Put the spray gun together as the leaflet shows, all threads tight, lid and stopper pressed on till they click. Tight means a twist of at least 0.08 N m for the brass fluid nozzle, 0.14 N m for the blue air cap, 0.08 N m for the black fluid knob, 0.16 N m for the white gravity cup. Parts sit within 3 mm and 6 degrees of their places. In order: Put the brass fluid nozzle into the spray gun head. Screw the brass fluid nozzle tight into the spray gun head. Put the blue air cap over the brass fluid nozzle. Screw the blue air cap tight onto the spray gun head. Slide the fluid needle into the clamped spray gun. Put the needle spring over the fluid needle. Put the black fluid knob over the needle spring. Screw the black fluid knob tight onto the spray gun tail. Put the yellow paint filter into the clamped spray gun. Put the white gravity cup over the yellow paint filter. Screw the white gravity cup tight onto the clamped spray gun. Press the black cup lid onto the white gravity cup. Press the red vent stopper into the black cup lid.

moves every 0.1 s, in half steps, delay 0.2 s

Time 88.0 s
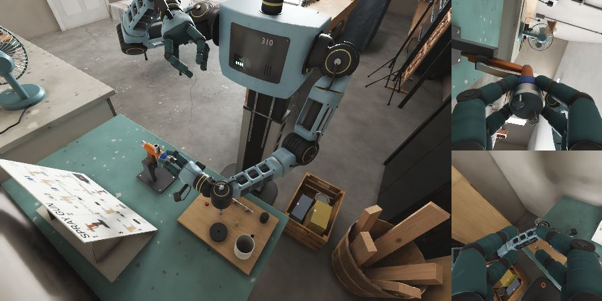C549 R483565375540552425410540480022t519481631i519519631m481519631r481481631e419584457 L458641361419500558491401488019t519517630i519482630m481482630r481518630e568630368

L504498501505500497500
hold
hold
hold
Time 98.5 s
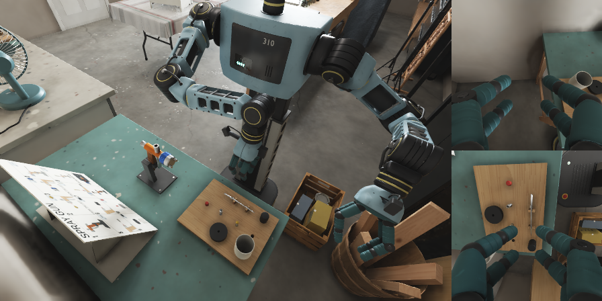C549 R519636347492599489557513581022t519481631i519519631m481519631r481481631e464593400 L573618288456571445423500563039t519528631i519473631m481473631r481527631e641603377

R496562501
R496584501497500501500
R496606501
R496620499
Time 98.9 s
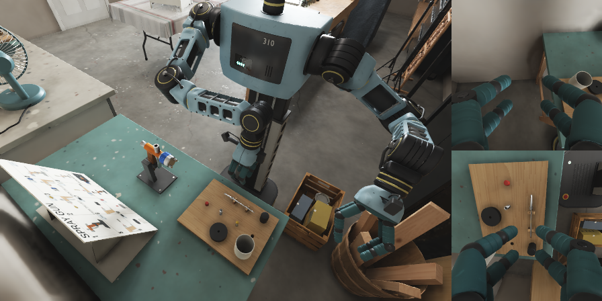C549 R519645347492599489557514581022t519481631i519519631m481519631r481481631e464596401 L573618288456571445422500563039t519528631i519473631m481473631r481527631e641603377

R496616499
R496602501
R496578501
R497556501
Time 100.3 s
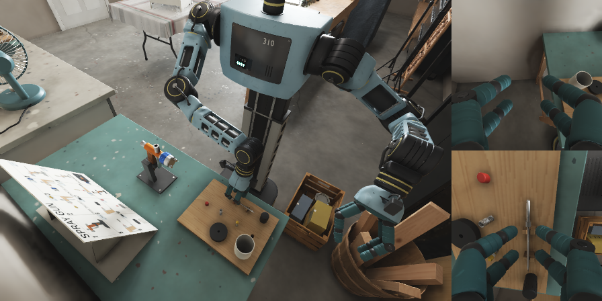C549 R518674346492599488557514581022t519481631i519519631m481519631r481481631e469606405 L573618288456571445423500563039t519528631i519473631m481473631r481527631e641603377

R499530502501500498500
R499526502
R499518502
hold
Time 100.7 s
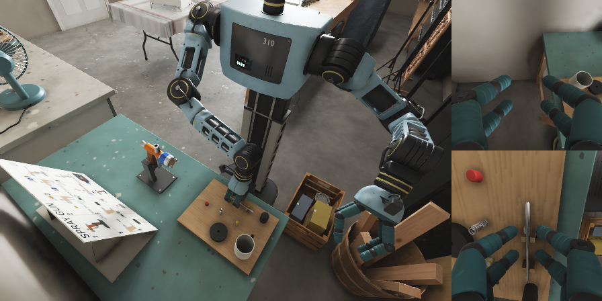C549 R518680345492599489557514581022t519481631i519519631m481519631r481481631e471607405 L573618288456571445422500563039t519528631i519473631m481473631r481527631e641603377

hold
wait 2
Rt500506500i500494500m500494500r500506500
hold
Rt500506500i500494500m500494500r500506500
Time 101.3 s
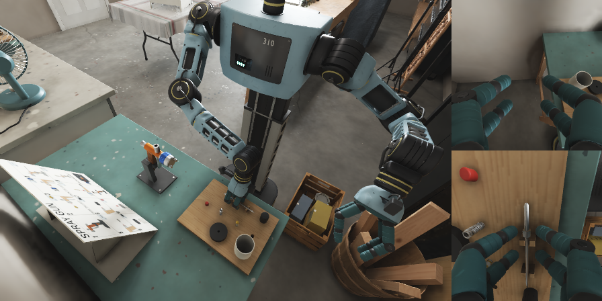C549 R518681345492599489557514581022t519481631i519519631m481519631r481481631e471608406 L573618288456571445423500563039t519528631i519473631m481473631r481527631e641603377

Rt500505500i500494500m500494500r500506500
Rt500504499i500495498m500495498r500505498
Rt500503500i500497500m500497500r500503500
R501488503t500503498i500495498m500496498r500504498
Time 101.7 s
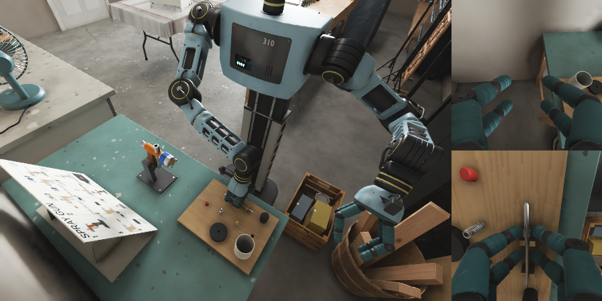C549 R518681345492599489557514581008t519488631i519512631m481512631r481488631e471608406 L573618288456571445423500563039t519528631i519473631m481473631r481527631e641603377

R501470503t500506497i500490496m500492497r500508497
R496452505t500508496i500487494m500490495r500510495
R489438507
R475422513503500499500m500491496
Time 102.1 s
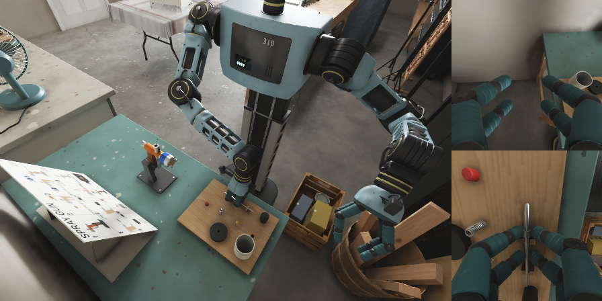C549 R518678345492599489557514581004t519490630i519511631m481508630r481492630e469607405 L573618288455571445423500563039t519528631i519473631m481473631r481527631e641603377

R460404520
R445386526505500497500i500488495
R435372529506500496500
R430366532508500496500t500508497m500499500r500501500
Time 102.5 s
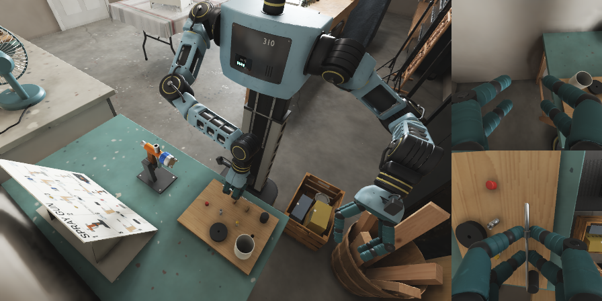C549 R513664347493599489557513581004t519490630i519510630m481503628r481497627e459602406 L573618288455571445423500563039t519528631i519473631m481473631r481527631e641603377

R430362533508500496500t500507497m500497499r500503499e437458517
R423366535509500497500e435442518
R413374539509500497500e424414525
R398392546509500497500t500505499m500494497r500506498e414406543
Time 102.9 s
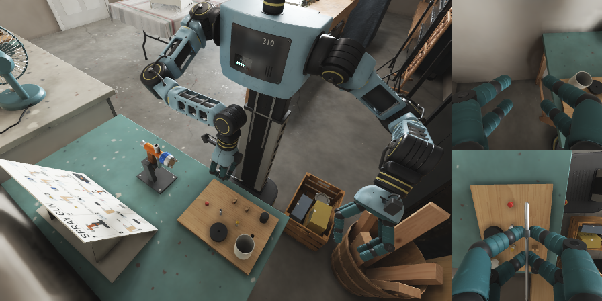C549 R500638353496600492558508581000t519493629i519506629m481504629r481496628e446594410 L573618288455571445423500563039t519528631i519473631m481473631r481527631e641603377

R385412554510500495500t500497502i500505502m500504502r500496502e414412562
R394440551m500505502e429442567
R432466534r500496502
R470486515504500499500
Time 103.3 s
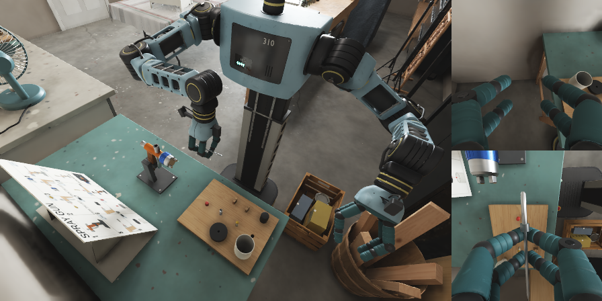C549 R482622362499600497558504582000t519492630i519506629m481508631r481493630e431579419 L573618288455571445423500563039t519528631i519473631m481473631r481527631e641603377

Ri500501501
hold
hold
hold
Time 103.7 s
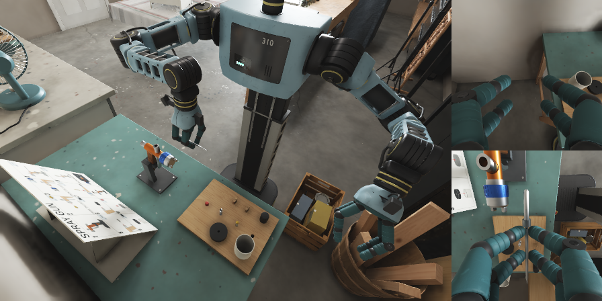C549 R478620363499600498558502582003t519491631i519510631m481509631r481491631e430578422 L573618288456571445423500563039t519528631i519473631m481473631r481527631e641603377

R489500520
R480502535
R469502555
R462504570
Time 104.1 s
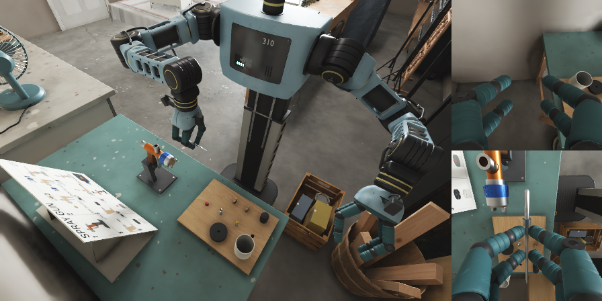C549 R477620365499600498558502582003t519491631i519510631m481509631r481491631e428578424 L573618288455571445423500563039t519528631i519473631m481473631r481527631e641603377

R458504577
R453506577502500501500
R450506574
R444510572
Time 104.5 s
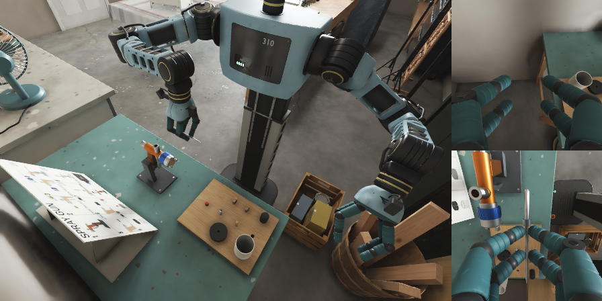C549 R471621376499600498558502582003t519491631i519510631m481509631r481491631e422578437 L573618288455571445423500563039t519528631i519473631m481473631r481527631e641603377

R440512566
R434516558503500503500
R429520550
R423522540
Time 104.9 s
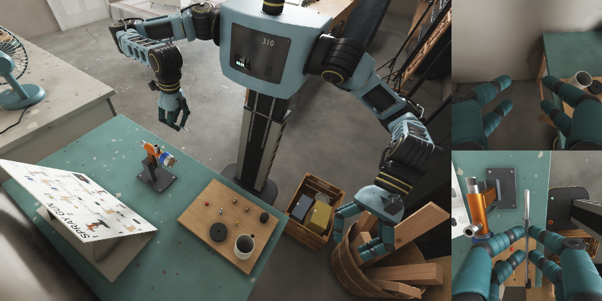C549 R461623387499600498558502582003t519491631i519510631m481509631r481491631e418578453 L573618288455571445423500563039t519528631i519473631m481473631r481527631e641603377

R421524528
R420526520
R418528511
R418530504501498503500
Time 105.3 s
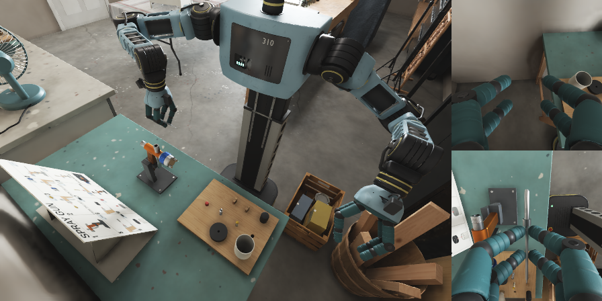C549 R447627394498600499558502582003t519491631i519510631m481509631r481491631e418577465 L573618288455571445423500563039t519528631i519473631m481473631r481527631e641603377

R418530498
R417530496
R417530496
R419530496
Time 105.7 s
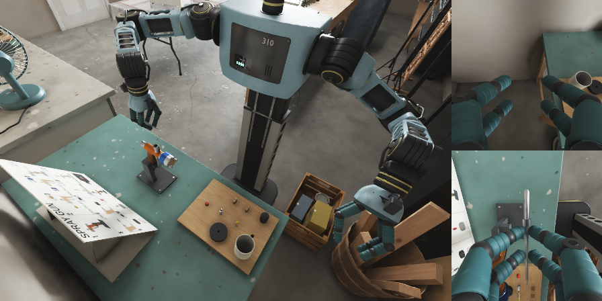C549 R431633394497600500557501582003t519491631i519510631m481509631r481491631e418577469 L573618288456571445423500563039t519528631i519473631m481473631r481527631e641603377

R425528496
R436526496501500503500
R463518490
R490510486
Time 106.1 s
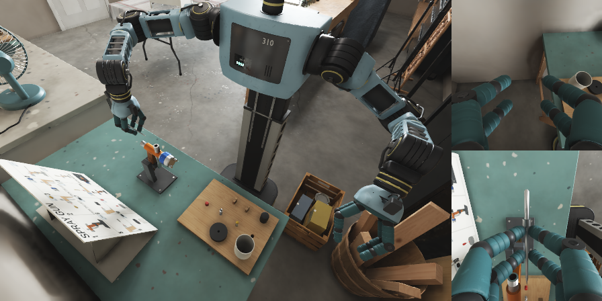C549 R419638393497600500557501582003t519491631i519510631m481509631r481491631e419578469 L573618288456571445423500563039t519528631i519473631m481473631r481527631e641603377

R504504489
hold
hold
hold
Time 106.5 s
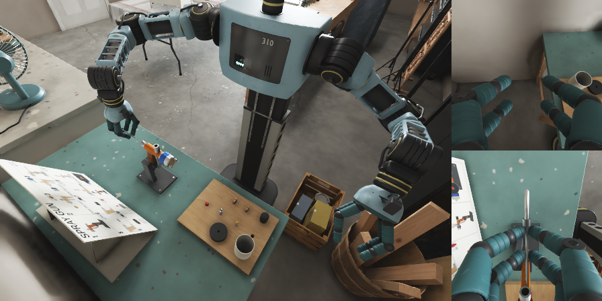C549 R416640391496600501557501582003t519491631i519510631m481509631r481491631e418579466 L573618288456571445423500563039t519528631i519473631m481473631r481527631e641603377

hold
R500496500499500502500
R500496500501500503500
hold
R502498501
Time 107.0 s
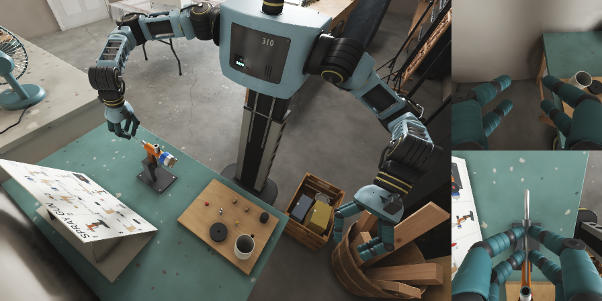C549 R416640390496600501557502582003t519491631i519510631m481509631r481491631e418579466 L573618288456571445423500563039t519528631i519473631m481473631r481527631e641603377

R507498498
R510498495
R513498492
R515498492
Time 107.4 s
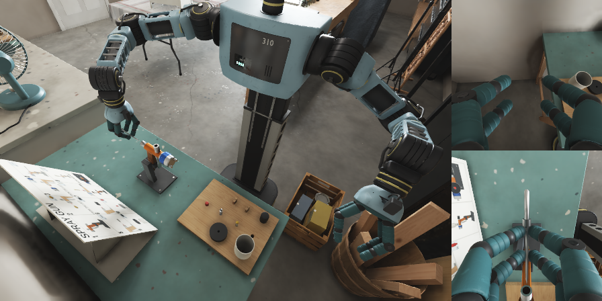C549 R416639390495600502557501582003t519491631i519510631m481509631r481491631e418579465 L573618288456571445423500563039t519528631i519473631m481473631r481527631e641603377

R515498492
R515500492
R518500491e499496485
R518500489
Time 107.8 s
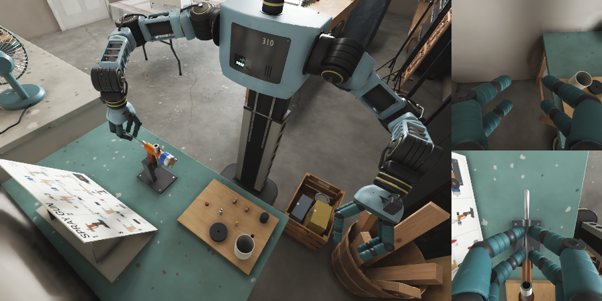C549 R419639388495600502557501582003t519491631i519510631m481509631r481491631e418580464 L573618288456571445422500563039t519528631i519473631m481473631r481527631e641603377

R521498488
R522498486
R522498486
R522498486
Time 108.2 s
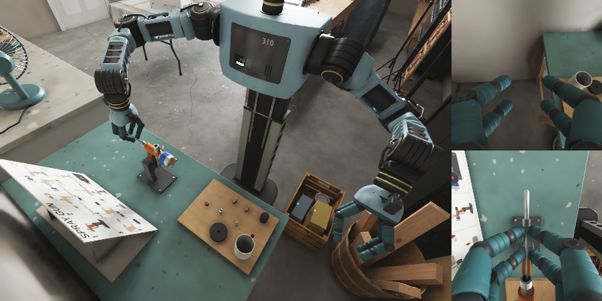C549 R422639386495600502557501582003t519491631i519510631m481509631r481491631e418580461 L573618288456571445422500563039t519528631i519473631m481473631r481527631e641603377

R521500488
R518500489
R513500492
R507498498
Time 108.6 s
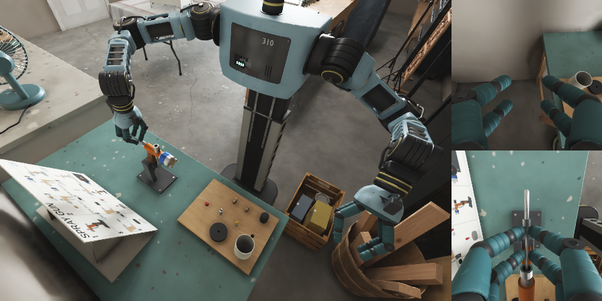C549 R426639383495600502557501582003t519491631i519510631m481509631r481491631e418580458 L573618288456571445422500563039t519528631i519473631m481473631r481527631e641603377

hold
hold
hold
Rt500494500i500506500m500506500r500494500
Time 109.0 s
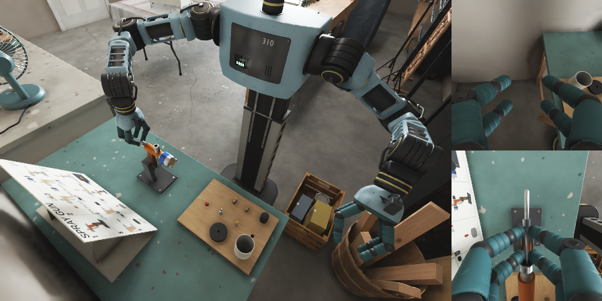C549 R427639383495600502557501582003t519491631i519510631m481509631r481491631e418581457 L573618288456571445423500563039t519528631i519473631m481473631r481527631e641603377

Rt500490500i500509500m500510500r500490500
hold
hold
hold
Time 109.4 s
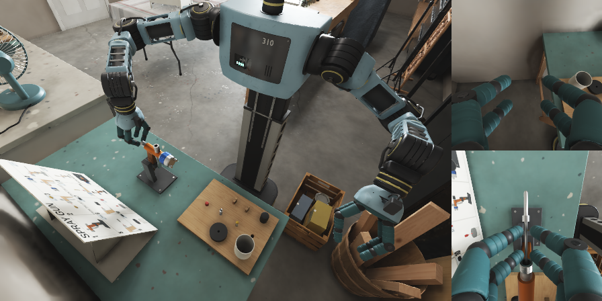C549 R427639383495600502557501582015t519484631i519515631m481515631r481485631e418581457 L573618288456571445422500563039t519528631i519473631m481473631r481527631e641603377

hold
R497500503
R485504514
R468508525498502499500
R451514539497502497500
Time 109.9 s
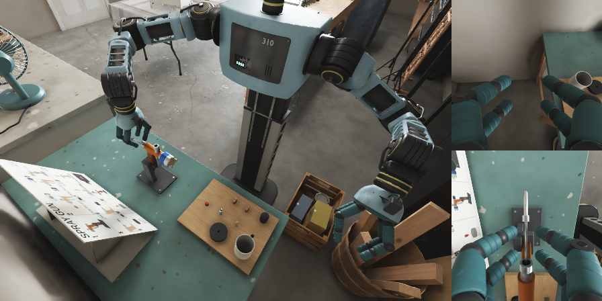C549 R427639383495600502557501582022t519481631i519519631m481519631r481481631e418581458 L573618288456571445423500563039t519528631i519473631m481473631r481527631e641603377

R441516546
R435518550497500497500
R435518550497500497500
R443516544497502497500
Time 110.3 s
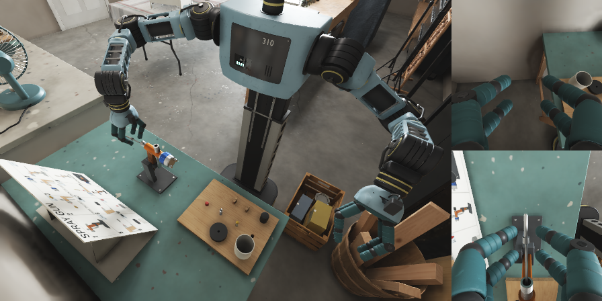C549 R418642389497600500557502582022t519481631i519519631m481519631r481481631e418580466 L573618288455571445423500563039t519528631i519473631m481473631r481527631e641603377

R454512535
R472508522
R487504513500500500500
hold
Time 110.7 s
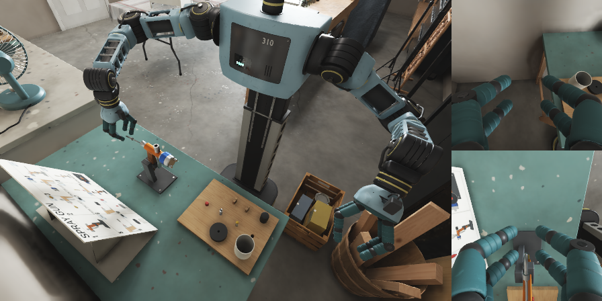C549 R408645396499600499558502581022t519481631i519519631m481519631r481481631e419579472 L573618288456571445423500563039t519528631i519473631m481473631r481527631e641603377

hold
hold
hold
hold
R502498501
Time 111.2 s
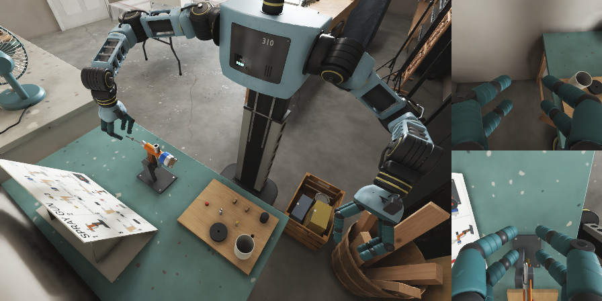C549 R407645396499600499558502581022t519481631i519519631m481519631r481481631e419579472 L573618288456571445423500563039t519528631i519473631m481473631r481527631e641603377

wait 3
Rt500504500i500494500m500495500r500506500
hold
Rt500504500
Rt500504500i500494500m500495500r500506500
Rt500504500i500494500m500495500r500506500
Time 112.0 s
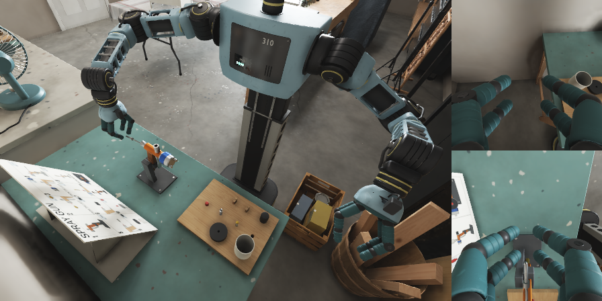C549 R407645396499600499558502581012t519485631i519513631m481515631r481486631e419579472 L573618288456571445423500563039t519528631i519473631m481473631r481527631e641603377

Rt500504500i500494500m500495500r500506500
Rt500504500i500494500m500495500r500506500
Rt500504500i500495500m500495500r500505500
Rt500504500m500495500
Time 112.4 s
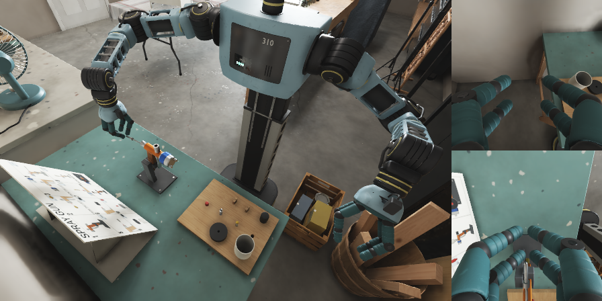C549 R407645396499600499558502581001t519490631i519507631m481509631r481493631e419579472 L573618288456571445423500563039t519528631i519473631m481473631r481527631e641603377

Rt500505500m500495500
R503498499t500503500i500498499m500498500r500502499
R511494493t500504498i500493496m500493497r500508496
R520488485i500493497r500508497
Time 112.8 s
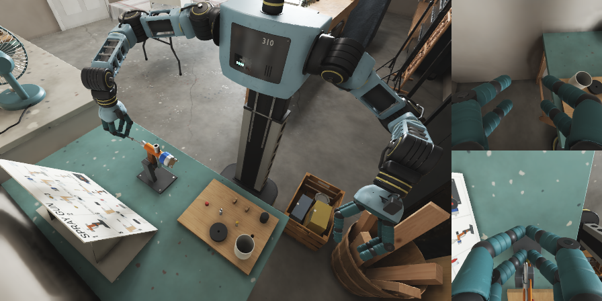C549 R407645396499600499558502581000t519493632i519506632m481507632r481493632e419579472 L573618288456571445423500563039t519528631i519473631m481473631r481527631e641603377

R527484482
R532482481m500496498r500505498
R534482480t500503499r500504498
R535484478m500496498
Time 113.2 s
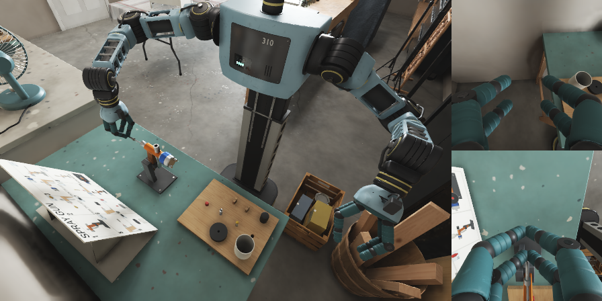C549 R411643393498600499558502581000t519493631i519505631m481506631r481495631e419579470 L573618288456571445422500563039t519528631i519473631m481473631r481527631e641603377

R535488476m500497498r500503498
R535492476r500503498
R535494478i500495497m500498498r500502498
R534494480m500498498
